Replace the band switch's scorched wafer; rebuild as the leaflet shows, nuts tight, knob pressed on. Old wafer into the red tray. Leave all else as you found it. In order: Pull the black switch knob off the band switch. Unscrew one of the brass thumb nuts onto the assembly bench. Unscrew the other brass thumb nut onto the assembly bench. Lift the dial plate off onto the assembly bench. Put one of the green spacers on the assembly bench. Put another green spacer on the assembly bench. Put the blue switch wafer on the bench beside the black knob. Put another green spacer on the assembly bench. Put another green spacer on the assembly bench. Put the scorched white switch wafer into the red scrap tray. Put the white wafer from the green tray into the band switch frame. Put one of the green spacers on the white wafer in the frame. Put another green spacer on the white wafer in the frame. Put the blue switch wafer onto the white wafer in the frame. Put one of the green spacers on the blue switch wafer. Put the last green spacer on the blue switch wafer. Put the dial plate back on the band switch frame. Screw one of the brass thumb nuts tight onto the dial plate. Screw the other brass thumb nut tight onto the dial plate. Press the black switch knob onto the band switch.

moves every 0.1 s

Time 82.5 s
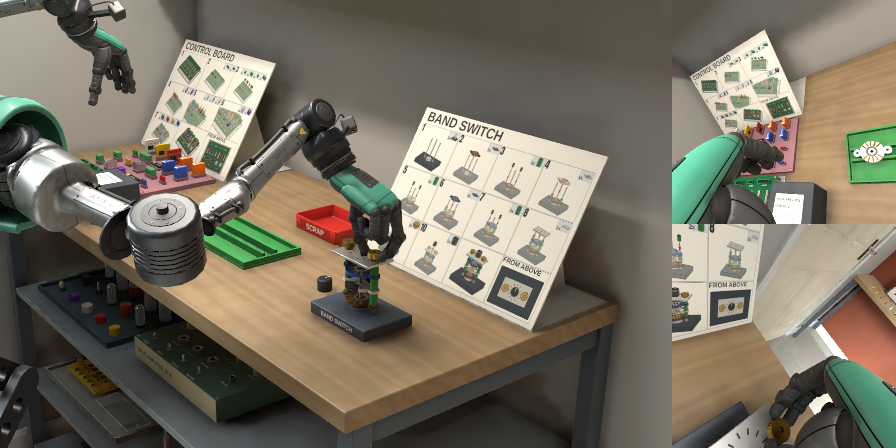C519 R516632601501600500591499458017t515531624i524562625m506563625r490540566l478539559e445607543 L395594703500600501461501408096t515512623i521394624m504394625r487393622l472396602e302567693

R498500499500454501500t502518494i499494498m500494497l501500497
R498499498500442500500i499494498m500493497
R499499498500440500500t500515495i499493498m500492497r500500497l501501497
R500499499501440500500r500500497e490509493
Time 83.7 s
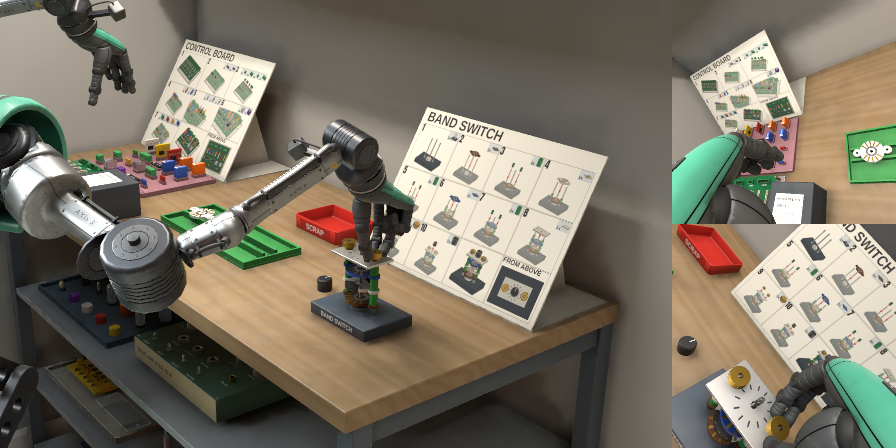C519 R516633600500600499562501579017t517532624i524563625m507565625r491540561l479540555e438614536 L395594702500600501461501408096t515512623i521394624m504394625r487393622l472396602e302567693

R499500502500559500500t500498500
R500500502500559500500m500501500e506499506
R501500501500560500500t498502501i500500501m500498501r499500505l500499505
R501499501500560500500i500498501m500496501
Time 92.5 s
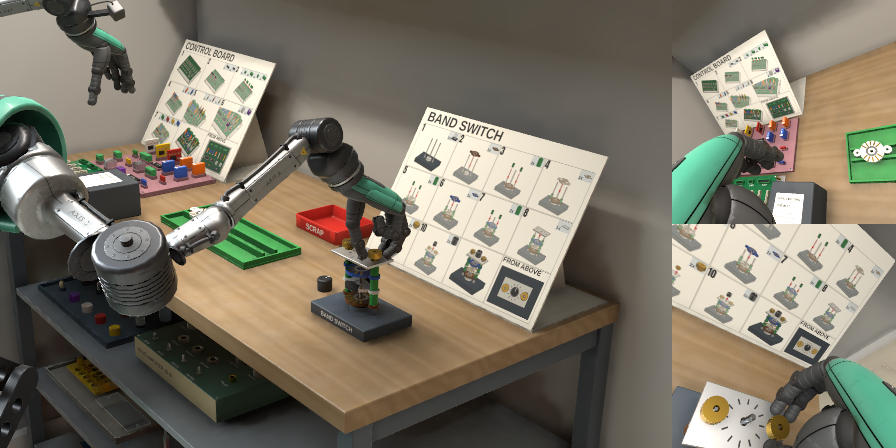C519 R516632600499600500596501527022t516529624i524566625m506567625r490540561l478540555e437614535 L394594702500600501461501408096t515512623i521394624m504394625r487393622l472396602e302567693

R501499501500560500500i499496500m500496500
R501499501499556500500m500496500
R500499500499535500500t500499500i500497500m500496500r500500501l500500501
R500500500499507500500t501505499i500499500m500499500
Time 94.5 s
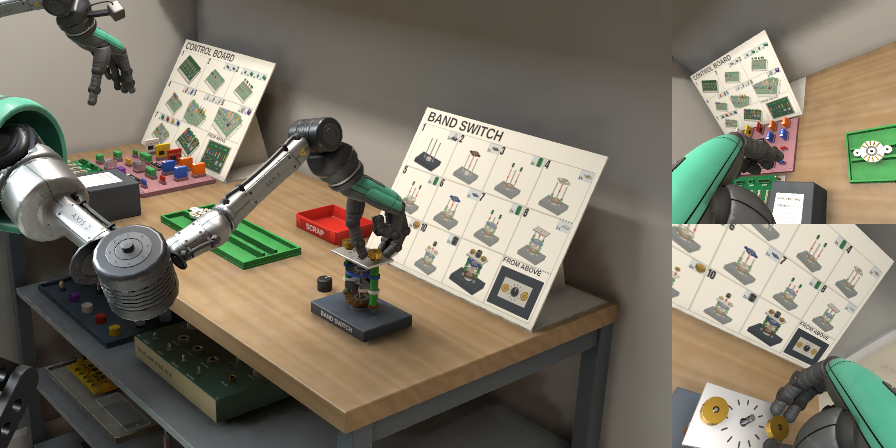C519 R516632600500600500596500526023t516529624i524566625m506568625r490540561l479540555e438615536 L394594702500600501461501408096t515512623i521394624m504394625r487393622l472396602e302567693

R501500501500560500500i500496500m500495500e522479518
R501500500499555500500
R500500500499534500500t500502500i499500500m500499500
R500500500499508500500t501507498i499499499m500499499l501501499
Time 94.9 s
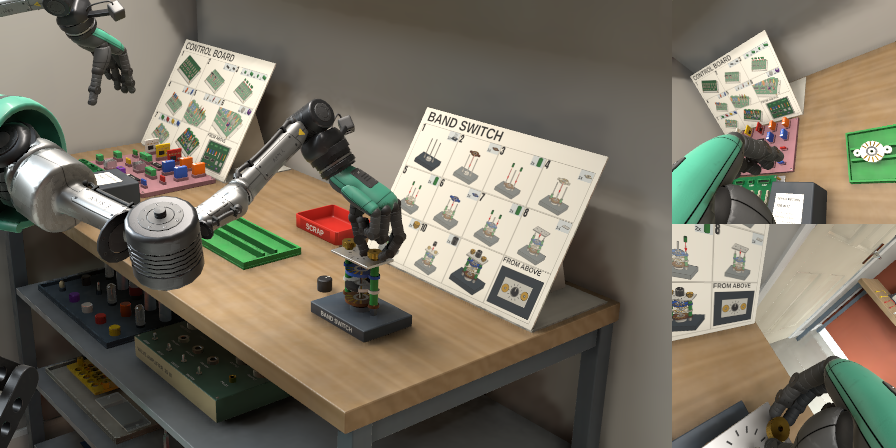C519 R516632600501600501590500457017t515531625i524562625m506564625r490540566l478538560e445608543 L394594702500600501461501408096t515512623i521394624m504394625r487393622l472396602e302567693

R500500500499477501500t502513496i499496499m500495498r500500497l501501498
R499500499500453501500t502519493i499492497m499492496l501500497e479517479
R499499498500442500500i499493498l501500497
R499499498501440500500t500517494i499493498m500492497r500500497
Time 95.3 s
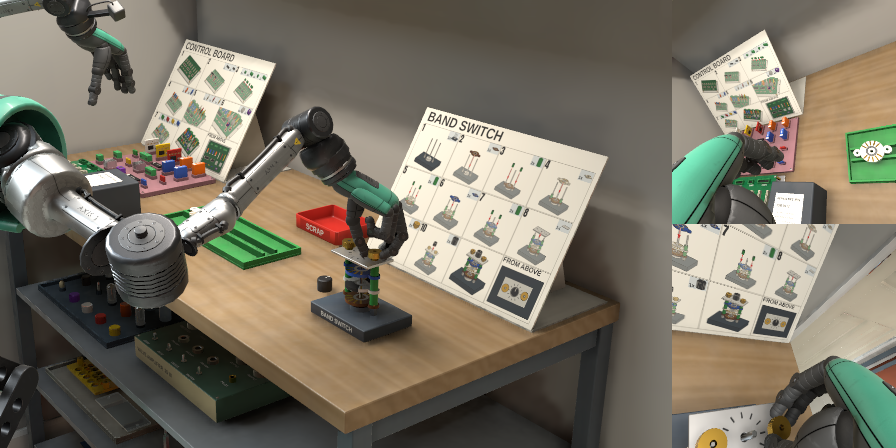C519 R516632600500600500600501508013t517534624i523562625m506563624r490540563l479539557e439613537 L394594702500600501461501408096t515512623i521394624m504394625r487393622l472396602e302567693

R500499499501440500500i499492498r500500497l500500498e490510493
R501499499501440500500l500500498
R501499499501440499500t499516495r500500497l500500498
R501499499502443499500
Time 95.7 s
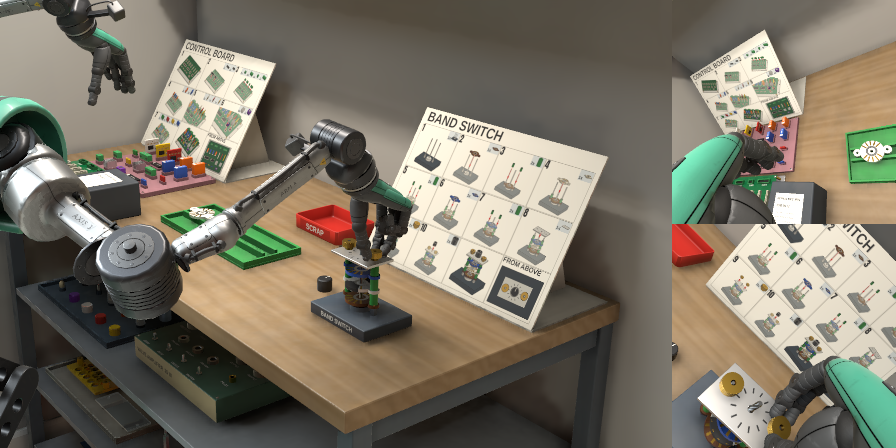C519 R516632600500600499560501580013t517534624i523561625m507563625r491540560l479539554e439616537 L394594702500600501461501408096t515512623i521394624m504394625r487393622l472396602e302567693

R501499499502463500500r500501497l500501498
R500499500501485500500
R500499500
Rt498517494r499501499l500501499
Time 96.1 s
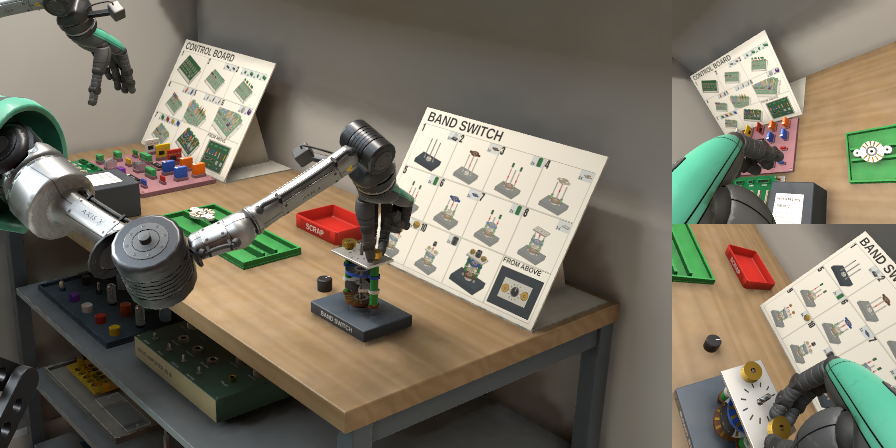C519 R516632600500600500531500595013t516534624i523561625m507563625r491541557l479540552e442614540 L394594702500600501461501408096t515512623i521394624m504394625r487393622l472396602e302567693

Rt498510497i499496499m499495499
R500499500500501500500t499503499i500498499m500498499r500501500
R501499500500507500500t500499500i500501500m500501500r501499500l500499501
R500499500500526500500t500499500i500501500e490503489
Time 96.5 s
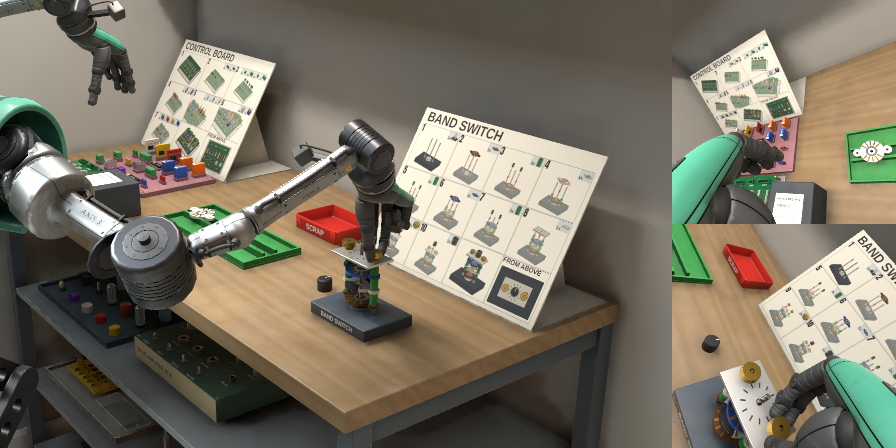C519 R516632600500600500534500594015t516532624i524562625m507564625r490541557l478541552e442614540 L395594702500600501461501408096t515512623i521394624m504394625r487393622l472396602e302567693

R500499500500546500500t500499500i500502500m500502500
R499499500500557500500t500498500i500503500m500502500
R499499501500559500500t501496500i500504500m500504500
R500500502500560500500t501497500m500502500
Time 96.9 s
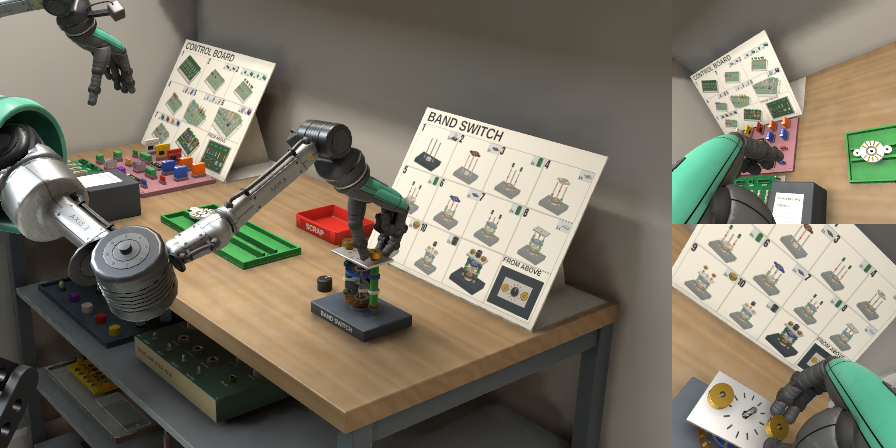C519 R516632600500600500588500547021t516530625i524565625m507566625r491540557l478540553e437616535 L394594702500600501461501408096t515512623i521394624m504394625r487393622l472396602e302567693

R501500502500560500500t499503500i500498500m500497500r499500509l501499507e515483510
R501500501500560500500i500496500
R501500500499555500500m500495500
R501500500499534500500t500501499m500499500
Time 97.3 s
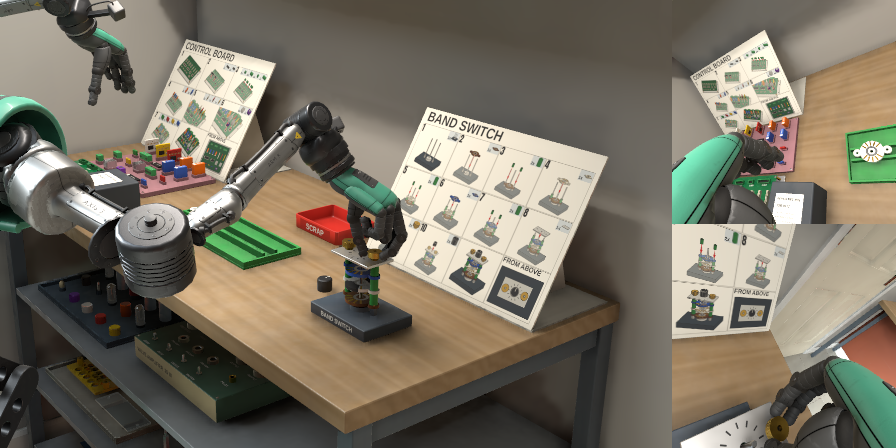C519 R516632600500600501597500475018t515531625i524564625m507564625r490540565l479539559e444609541 L395594702500600501461501408096t515512623i521394624m504394625r487393622l472396602e302567693

R501500500499508501500t501507498m500499499
R500500499500477501500t502514496i499496499m499495498r500500497l500500498
R499500499500453501500t502520494i499493498m499492497e479515478
R498500499500442500500t502518494i499494498l501500497
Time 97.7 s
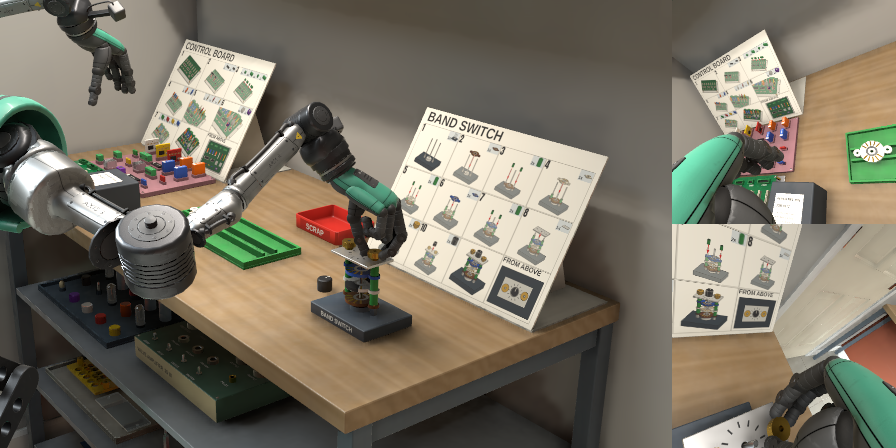C519 R516632600499600500599501488014t516533624i523561625m506562625r490540564l479539558e441611539 L394594702500600501461501408096t515512623i521394624m504394625r487393622l472396602e302567693

R499499498500440500500t500518494i499493498m500492497r500500497l501501497
R500499498501440500500t499516494
R501499498501440500500r500500497l500500498e500505502
R501499499501440500500r500500497l500500498
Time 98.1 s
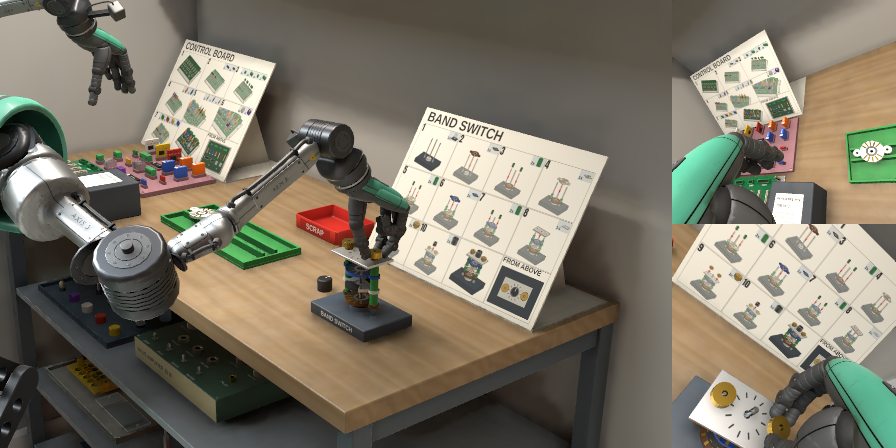C519 R516632600499600499575501566013t517534624i524562625m506563625r490540561l479540555e437616536 L394594702500600501461501408096t515512623i521394624m504394625r487393622l472396602e302567693

R501499499502444500500t499512496i499494498m500494497r500500498
R501499499502465499500t500504499i500498499m500498499r500500501l500501500
R500499500501492499500t500499500i500501500m500501500l500500501
R500499500500523500500i500502500m500502500e491502490
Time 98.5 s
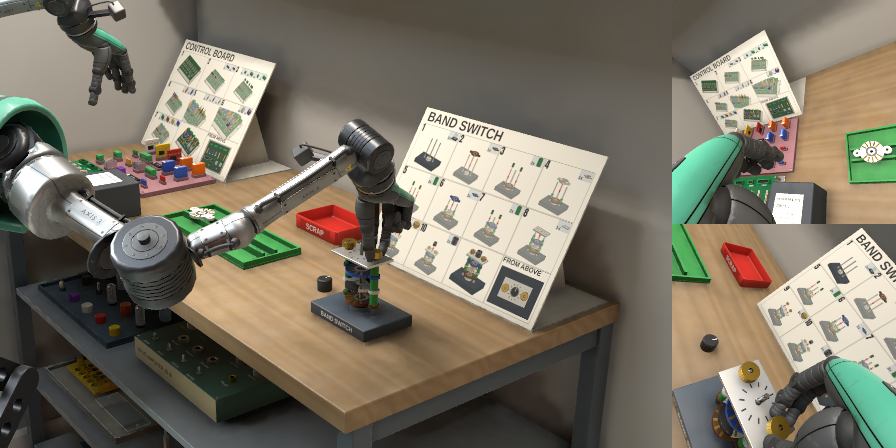C519 R516632600500600500535500594015t517533624i524562625m506563625r490540560l479540554e441614540 L395594702500600501461501408096t515512623i521394624m504394625r487393622l472396602e302567693

R499500500500546501500t499499500i500502500m500502500
R499500501500557500500t500498500i500503500m500502500
R499499502500559500500t500497500i500503500m500503500
R500499502500559500500i499503500
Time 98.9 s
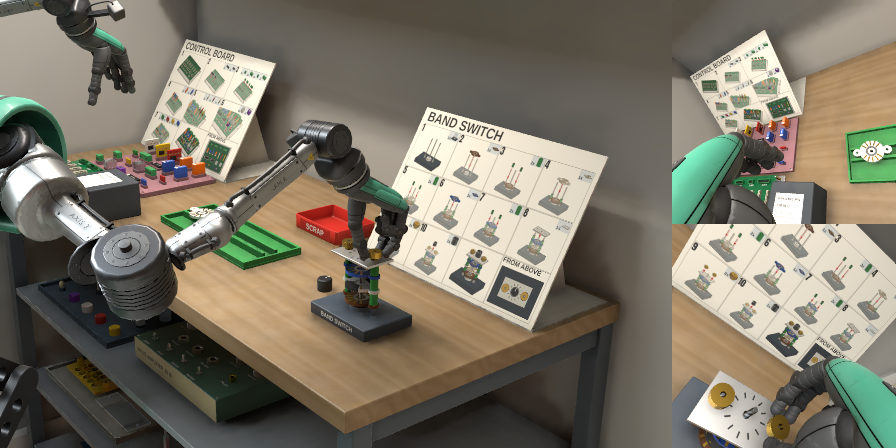C519 R516632600500600500583500556019t516531624i524565625m506565625r490540561l478540555e437615535 L394594702500600501461501408096t515512623i521394624m504394625r487393622l472396602e302567693

R501500501500560500500t499503500i500498500m500498500r500500505l500499505e514484509
R501500501500560500500i500496500m500496500
R501500500499556500500t499503500
R501499500499535500500t500499500i500496500m500496500
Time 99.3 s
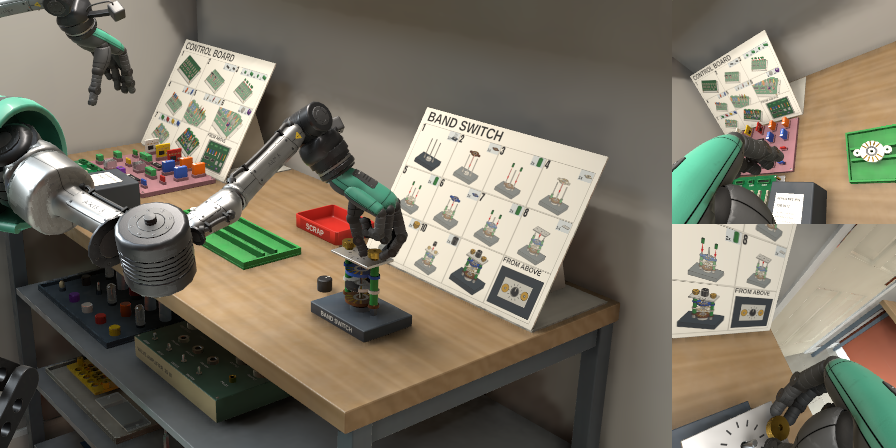C519 R516632600500600501594500466017t515531625i524563625m506564625r490540565l478539560e444608541 L394594702500600501461501408096t515512623i521394624m504394625r487393622l472396602e302567693

R501499500499508500500t501505499i500499500m500499500
R500500499499476501500t501512497i499497499m500497499r500501498l501501498e489506487
R499500499500453501500t502519494i499495498m500494497r500500497
R499500498500443500500t501519494i499494498l501501497
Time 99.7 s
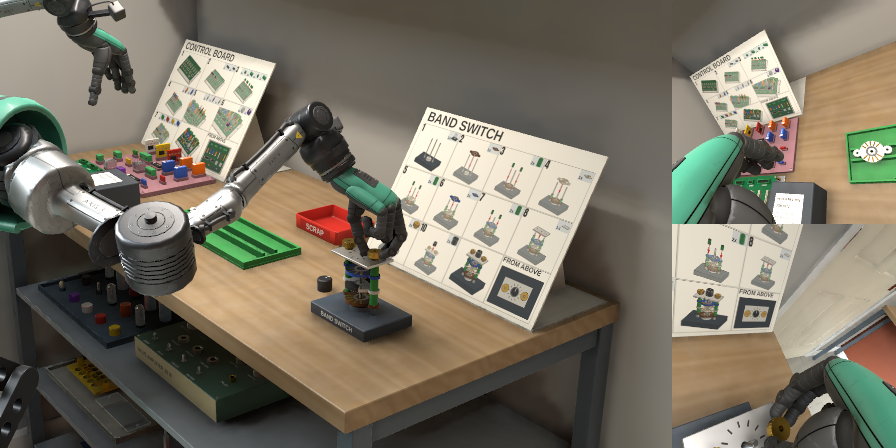C519 R516632601500600500597500478015t516532624i523562625m506563625r490540565l479539559e441610538 L395594702500600501461501408096t515512623i521394624m504394625r487393622l472396602e302567693

R500500498501440500500t500518494i499492498m500492497r500500497l501500497
R500499498501440500500r500500497e490509493
R500499498501440500500r500500497l500500498
R501500498501440500500t499517494r500500497l500500498
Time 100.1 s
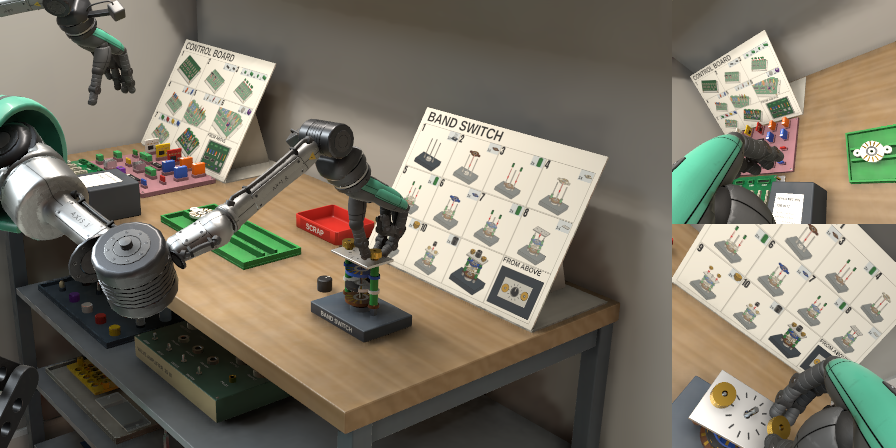C519 R516632600499600499582501558013t516534624i524562625m507563625r491540561l479539556e437615535 L394594702500600501461501408096t515512623i521394624m504394625r487393622l472396602e302567693

R501500499501444500500t499513496i499494498m499493497
R501499499502465499500t500504499i500498499m500498499r500500501l501500500
R501499500501492500500t500499500i500501500m500501500l500500501
R500500500500523500500t500499500i500502500m500502500e491502490
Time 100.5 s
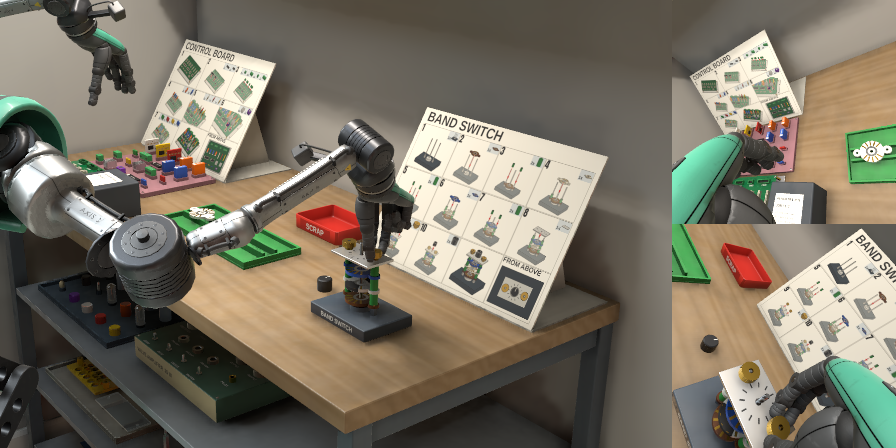C519 R516632600500600500533500594015t517533625i524562625m506563625r491540560l479540554e441613539 L395594702500600501461501408096t515512623i521394624m504394625r487393622l472396602e302567693

R499500500500546500500t500499500i500502500m500502500l500500501
R499499501500557500500t500499500i500503500m500503500
R500499501500559500500t500497500i500504500m500504500
R500500502500559500500m500503500e505500505
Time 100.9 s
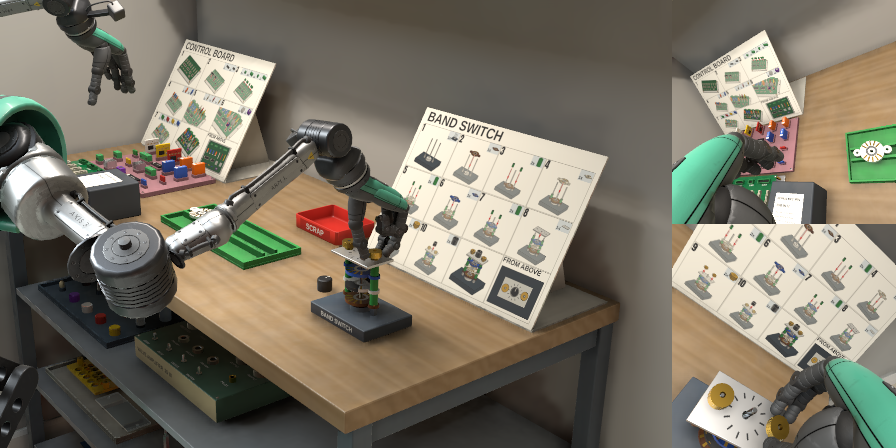C519 R516632600500600500583500556019t516531625i524565625m507566625r491540561l479540555e437614534 L394594702500600501461501408096t515512623i521394624m504394625r487393622l472396602e302567693

R501500502500560500500t499502499i500498500m500497500r499500505l500499504
R501499501500560500500t499503500i500496500
R501499500499556500500
R501499500499535500500t500499500i500496500m500496500
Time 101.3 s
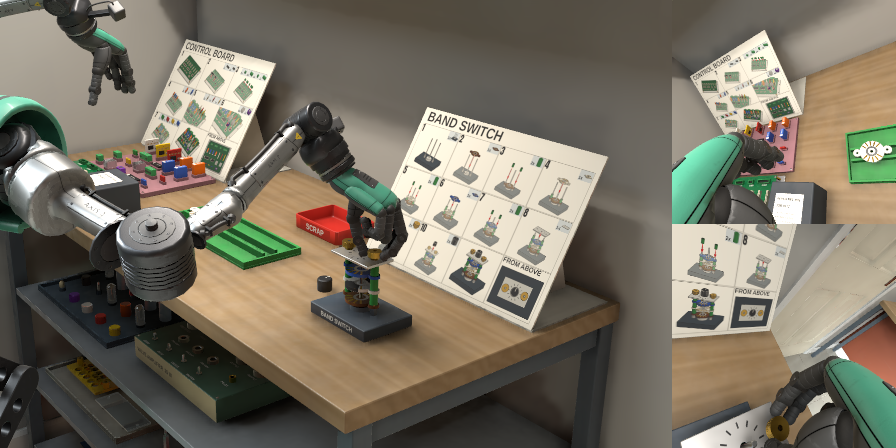C519 R516632600500600501594500466018t515531625i524564625m507564625r490540566l479539559e444610542 L395594702500600501461501408096t515512623i521394624m504394625r487393622l472396602e302567693

R501500500499508500500t501504499i500499500m500499500
R499501499500476501500t501511497i499497499m500497499r500501498l500501498e490507489
R498500499500453501500t502516495i499495498m499495497r500500497l501500497
R499499498500443500500t501513496i499496499l501501497
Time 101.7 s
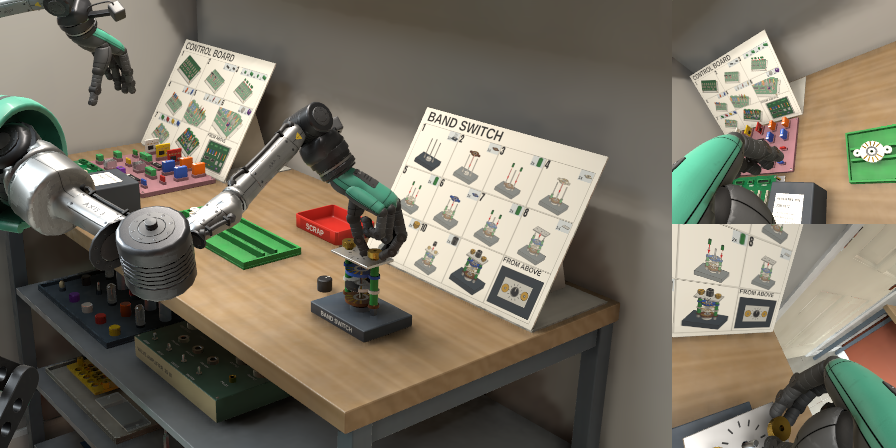C519 R516632601500600500597500478015t516532624i524562625m507563625r490540565l478539559e441612539 L395594702500600501461501408096t515512623i521394624m504394625r487393622l472396602e302567693

R500499498500440500500t500513496i499495498m500494497r500500497l501501497e482515486
R500499498501440500500t499514496i499494498r500500497
R500499498501440500500t498514495i499493498m500493498l500500498
R501499498501440500500t498515495i499492498m500492498r500501497l500500498
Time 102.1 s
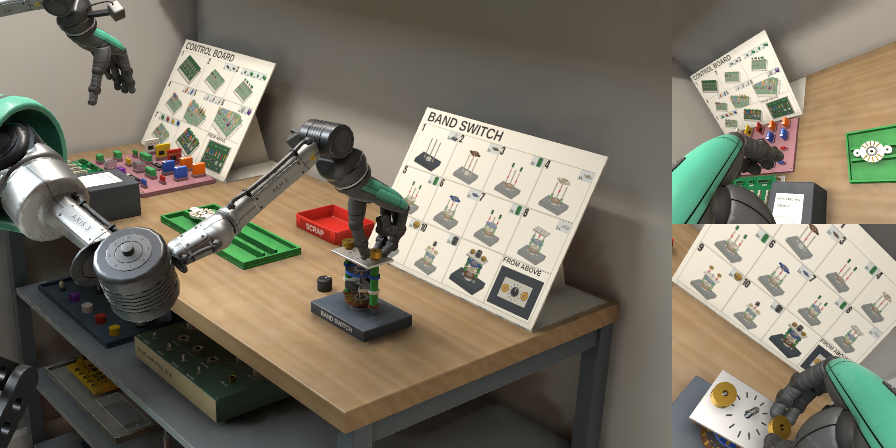C519 R516632600499600499575501566013t517534624i524562625m506563624r490540561l479540555e437617536 L394594702500600501461501408096t515512623i521394624m504394625r487393622l472396602e302567693

R501499499502444499500t499511496i499494498m500494498r500500498
R501499499502465499500t500504499i500498499m500498499r500500501l501500500
R501499500501492500500t500499500i500501500m500501499l500500501
R500499500500523500500t500499500i500502500m500502500e492501490
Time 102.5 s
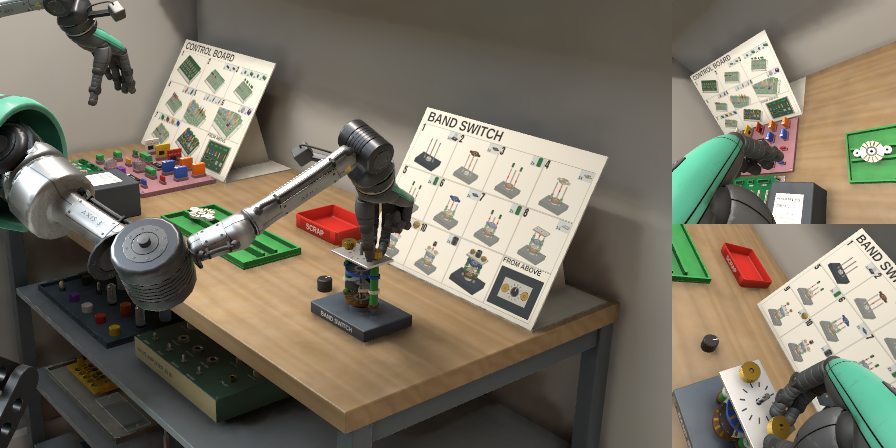C519 R516632600500600500534500594015t517533624i524563625m506563625r490540560l479540554e441615540 L395594702500600501461501408096t515512623i521394624m504394625r487393622l472396602e302567693

R500499500500546500500t500499500i500502500m500502500l500500501
R499499501500557500500t500498500i500503500m500503500
R499499502500559500500
R500500502500560500500m500501500
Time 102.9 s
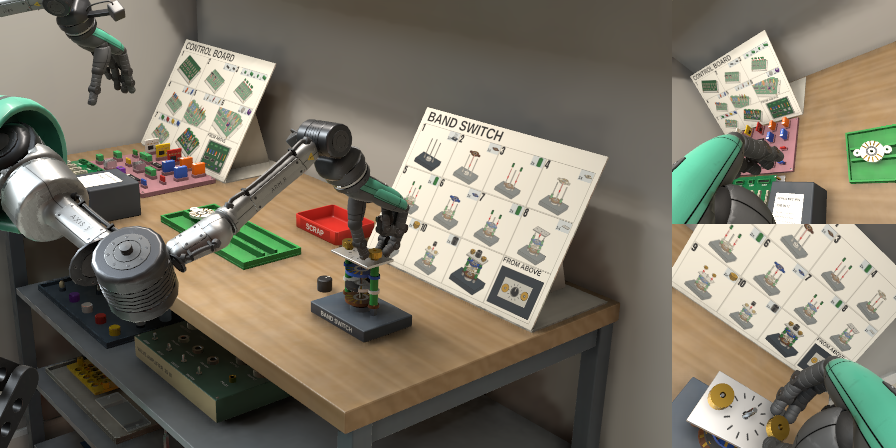C519 R516632600500600500588500547021t517531624i524566625m507566624r490540561l478540555e437616535 L394594702500600501461501408096t515512623i521394624m504394625r487393622l472396602e302567693

R501500501500560500500t498502500i500499501m500498501r500500505l501499504
R501500501500560500500t498503500i500497501m500497501e522480518
R501500501499556500500i500496500m500496500
R501499500499534500500t499500500i500499500m500499500
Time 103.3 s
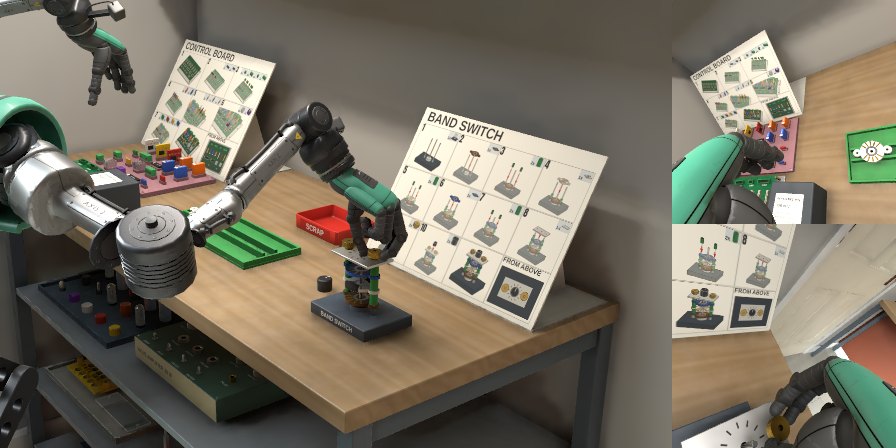C519 R516632600500600501594500466018t514531624i524564626m507564625r490540566l479539559e444609542 L394594702500600501461501408096t515512623i521394624m504394625r487393622l472396602e302567693

R501499500499507500500t501505499i499498499m500499499r500500499
R500500499500476501500t502512496i499496498m499496498r500500497l500501498
R499500499500454501500t503519494i499492497m499493497l501500497e479517479
R499499498500443500500t502518494i499493498r500500497
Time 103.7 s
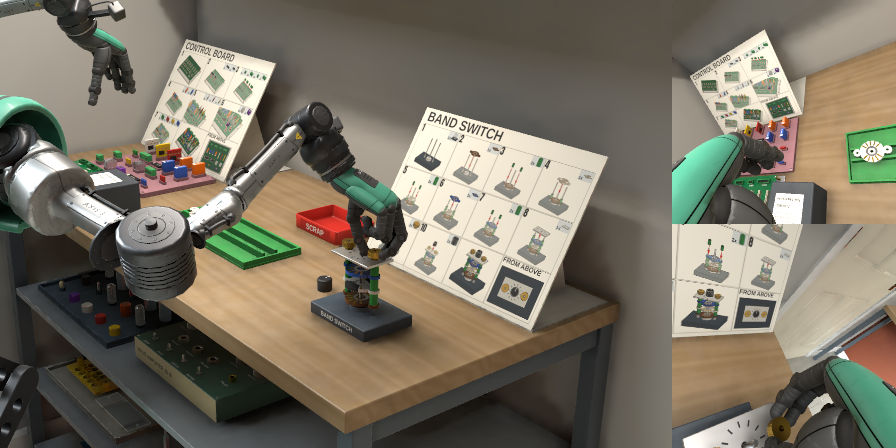C519 R516632601500600500597500478015t515532624i523562625m506563624r490540564l479539558e441612539 L395594702500600501461501408096t515512623i521394624m504394625r487393622l472396602e302567693

R499499498500440500500i499493498r500500497l501500498
R500499499501440500500t499516495i499492498m500494498l500500498e490509493
R501499499501440500500t498515495r500500497l500500498
R501499499501440500500l500500498
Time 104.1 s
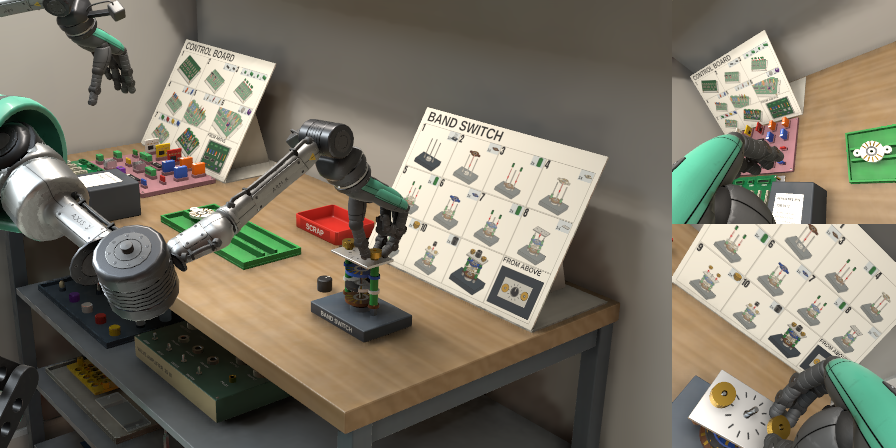C519 R516632600499600499575501566012t517534624i524561625m505562624r490540561l479539555e437616536 L394594702500600501461501408096t515512623i521394624m504394625r487393622l472396602e302567693

R501499499502443500500r500501497l500501498
R501499500502463500500
R500499500501485500500
Rt497515495r500501498l500501498
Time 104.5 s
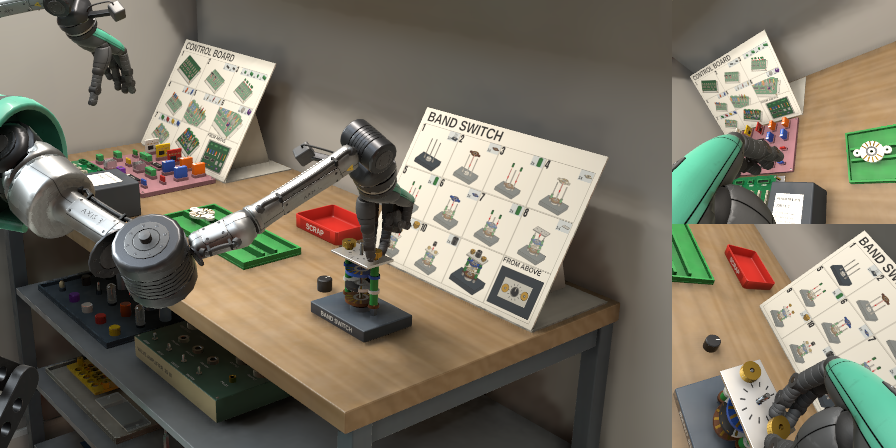C519 R516632600500600500530500595012t517534624i524561625m505562624r490541558l479540553e442614541 L395594702500600501461501408096t515512623i521394624m504394625r487393622l472396602e302567693

R500499500
Rt498511496i498494498m501495498
R500499500500502500500t500504499i499498500m500498500r500500501l500500501
R500499500500507500500t501500500i500501500m500501500
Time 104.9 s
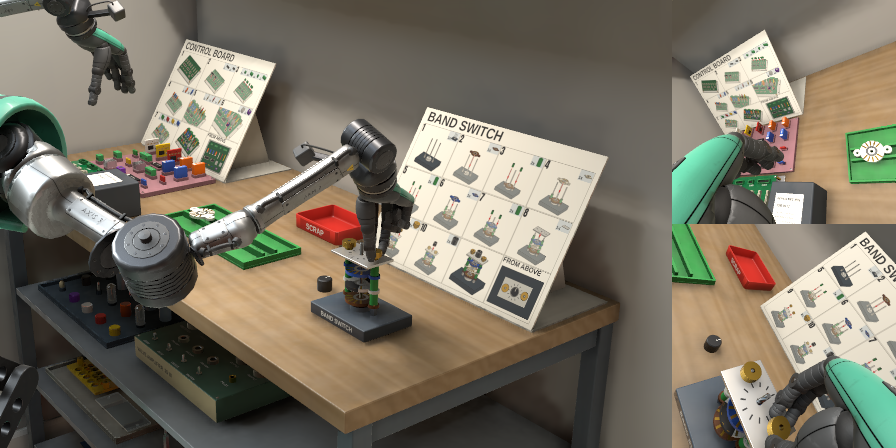C519 R516632600500600500531500595014t516533624i524561625m506562625r490541557l478541551e442614541 L394594702500600501461501408096t515512623i521394624m504394625r487393622l472396602e302567693

R500499500500526500500t501499500i501501500
R500500500500546500500t500499500i500502500m500502500l500499501e484506484
R500500501500557500500t500498500i500503500m500502500
R499500501500559500500t500498500i500503500m500503500
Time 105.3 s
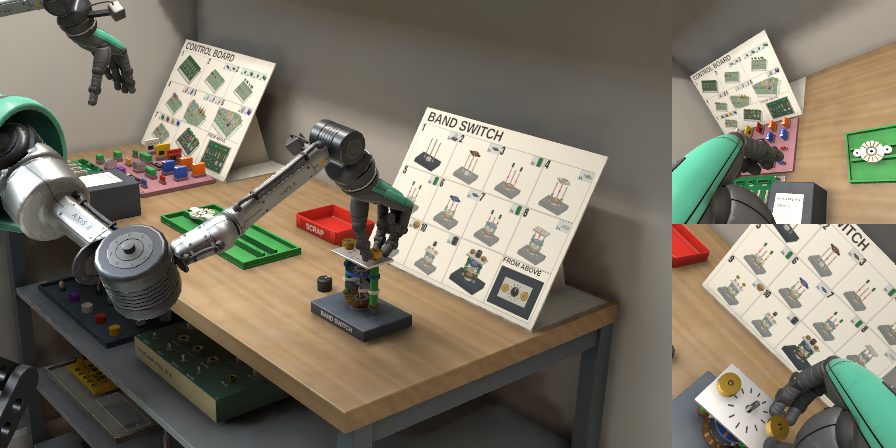C519 R516632600500600500576501564018t516531624i524564625m506565625r490541558l478540553e437616536 L394594702500600501461501408096t515512623i521394624m504394625r487393622l472396602e302567693

R500499502500560500500
R500500502499560500500t499503500i499497500m501498500r500499508l501499507
R501500501499560500500i499495500m501496500e523479519
R501500500499556500500t499503500
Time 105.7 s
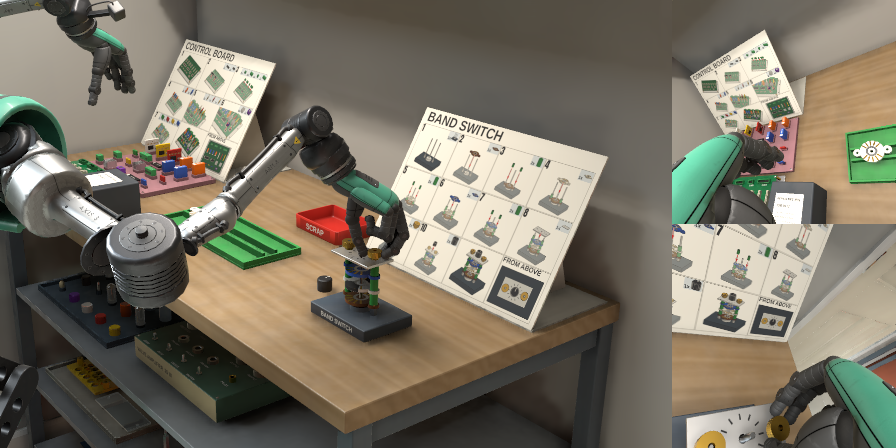C519 R516632600500600500600500495019t516531624i524564625m506565625r491540562l478539556e442611539 L394594702500600501461501408096t515512623i521394624m504394625r487393622l472396602e302567693

R501500500499534500500t500501500i499500500m500501500
R500499500499507500500t501508498i499498499m500498499l500500499
R499500499500476501500t503515495i499495498m499495498r500500497l501500497
R499500499500454501500t502511497i500496499m500496499e479516478
